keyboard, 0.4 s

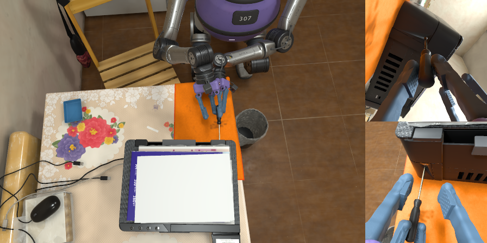R 89 968 360, 21 60 -77, -94 34 1, 36. L 122 1057 407, -1 0 -100, 70 -71 -1, 16. Camera 1142, -2 95 32, 100 2 0

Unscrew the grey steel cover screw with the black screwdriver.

L> d1 w6 l18 x16
